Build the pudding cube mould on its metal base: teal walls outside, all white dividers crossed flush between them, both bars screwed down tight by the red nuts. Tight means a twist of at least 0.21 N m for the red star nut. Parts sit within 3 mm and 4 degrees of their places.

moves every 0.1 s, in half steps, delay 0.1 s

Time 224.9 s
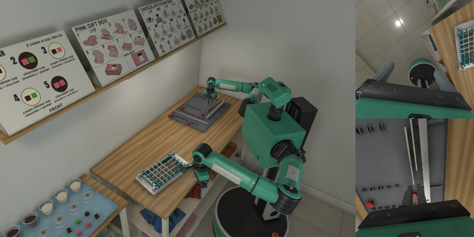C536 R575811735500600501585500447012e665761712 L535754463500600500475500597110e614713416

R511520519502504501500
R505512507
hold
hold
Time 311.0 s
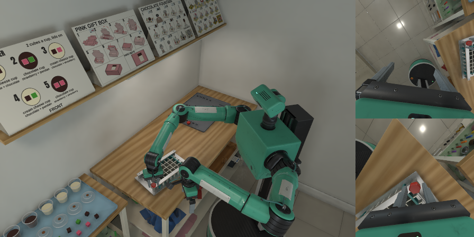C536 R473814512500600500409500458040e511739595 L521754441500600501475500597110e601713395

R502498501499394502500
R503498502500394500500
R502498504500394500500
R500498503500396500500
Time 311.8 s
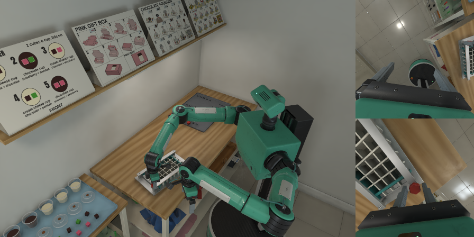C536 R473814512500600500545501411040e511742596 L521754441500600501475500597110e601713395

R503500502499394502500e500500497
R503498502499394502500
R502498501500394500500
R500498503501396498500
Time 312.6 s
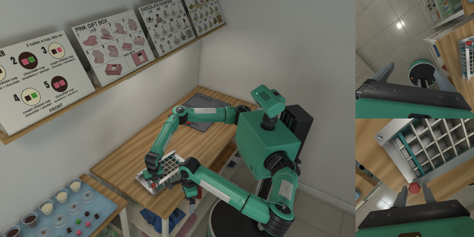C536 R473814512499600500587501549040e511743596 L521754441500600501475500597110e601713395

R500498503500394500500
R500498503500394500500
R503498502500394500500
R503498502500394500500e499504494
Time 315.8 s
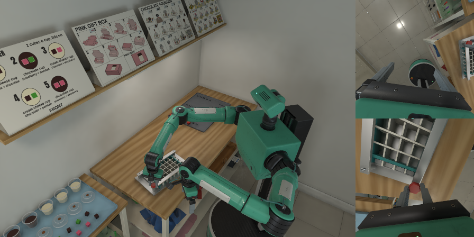C536 R473814512499600500594501466030e511742596 L521754441500600501475500597110e601713395

R503498505500606500500
R503498505500604500500
R503498505500604500500
R503498505500606500500
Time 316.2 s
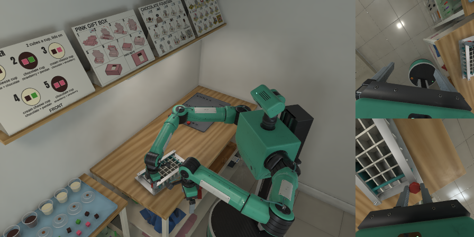C536 R473814512499600500540500408030e511741596 L521754441500600501475500597110e601713395

R505498504498606499500
R503498502498606499500
R503498502500604500500
R503498502500604500500e500494490
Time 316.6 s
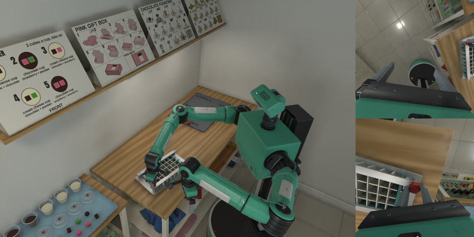C536 R473814512499600500461499408030e511741596 L521754441500600501475500597110e601713395

R503498502498604499500
R503498502498608499500
R503498502500604500500
R502498504500598500500
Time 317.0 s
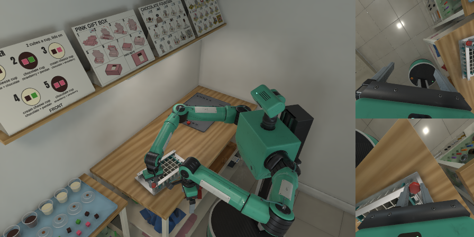C536 R473814512499600500407499464030e512739596 L521754441500600501475500597110e601713395

R502498504500562500500
R502498504500522500500
hold
hold
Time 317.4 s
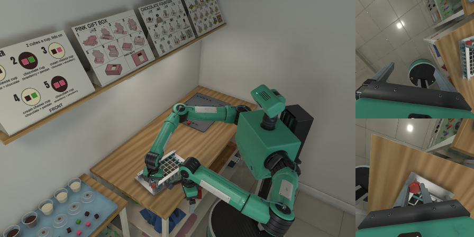C536 R473814512499600500401499510030e512738596 L521754441500600501475499597110e601713395

R502498501500500500510
hold
hold
hold
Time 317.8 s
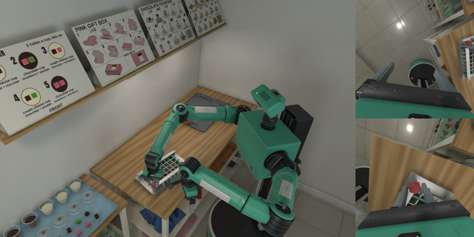C536 R473814512499600500401499511040e512738595 L521754441500600501475500597110e601713395

R502498501500492500500
R503498502500454500500
R502498504500414500500
R500498503500398500500
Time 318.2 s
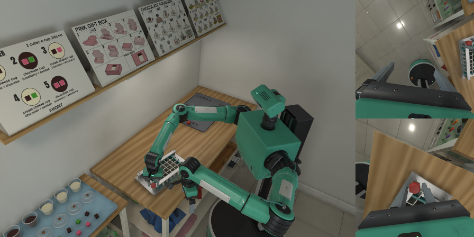C536 R474814512499600500400499495040e512739595 L521754441500600501475500597110e601713395

R500498503500396500500e499508494
R502498501500396500500
R502498501500394500500
R503498502500392500500
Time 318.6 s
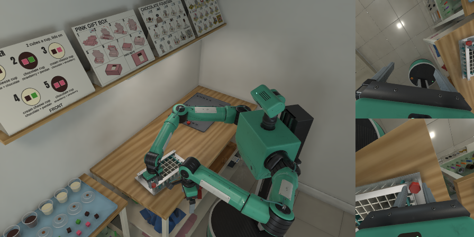C536 R473814512499600500432500426040e511740596 L521754441500600501475500597110e601713395

R502498504500394500500
R502498501500394500500
R502498501500396500500
R502500501500396500500e501504496
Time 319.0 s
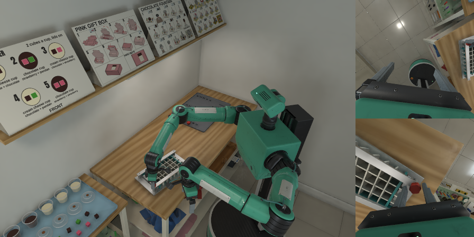C536 R473814512500600500508500400040e511742596 L521754441500600501475500597110e601713395

R502500504500396500500
R502498504500394500500
R502498501498396499500
R502498501498394499500
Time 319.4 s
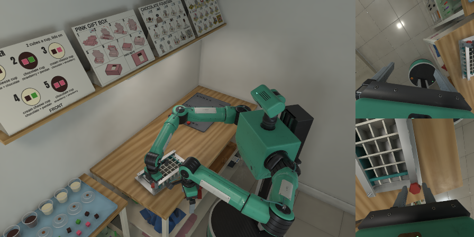C536 R473814512499600501577501436040e511742596 L521754441500600501475500597110e601713395

R502498501499394502500
R502498501499394502500
R500498503500396500500
R500498503500394500500e499502494
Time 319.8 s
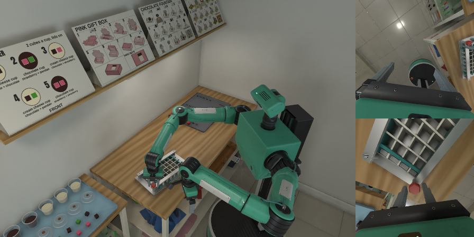C536 R473814512499600500599501511040e511744597 L521754441500600501475500597110e601713395

R503498502500394500500
R503498502500396500500
R502498501500396500500
R502498501500396500500
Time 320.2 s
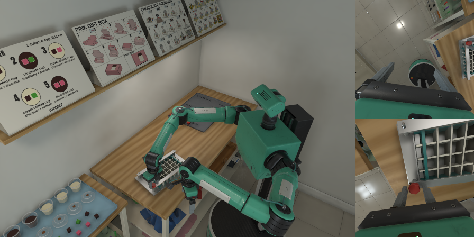C536 R473814512499600500561501579040e511744597 L521754441500600501475500597110e601713395

R502498501500394500500
R503498502500394500500
R503498502500402500500
R500498503500440500500
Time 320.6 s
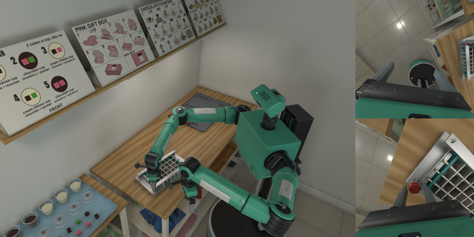C536 R473814512499600500485500599040e511745597 L521754441500600501475500597110e601713395

R500498503500480500500
hold
hold
R502498501500500500460
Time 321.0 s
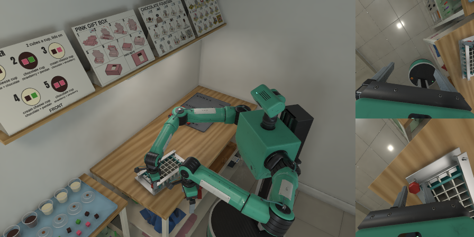C536 R473814512500600500459500591040e511745597 L521754441500600501475500597110e601713395

hold
hold
hold
R500498503500508500500
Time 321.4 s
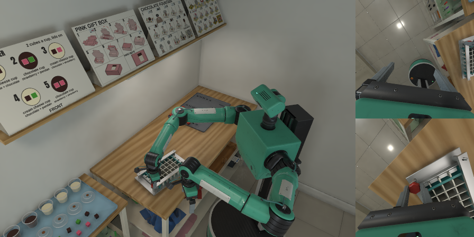C536 R473814512500600500459500591030e511745597 L521754441500600501475500597110e601713395

R500498503500544500500
R500498503500584500500e499492494
R500498503500602500500
R500498503502606501500
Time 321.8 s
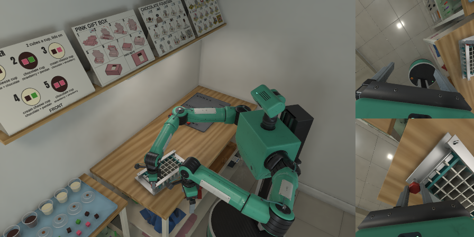C536 R473814512500600500500500600030e511745597 L521754441500600501475500597110e601713395

R502498504502606501500
R502498504500606500500
R502498504500608500500
R502498504500604500500
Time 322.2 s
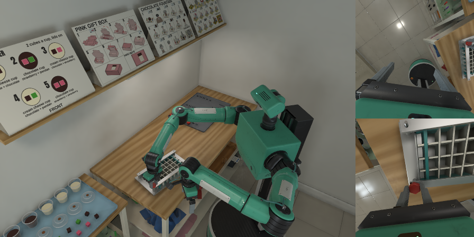C536 R473814512500600500573500568030e511744597 L521754441500600501475499597110e601713395

R502498504500606500500
R502498504500606500500
R502498504500604500500
R502498504500606500500
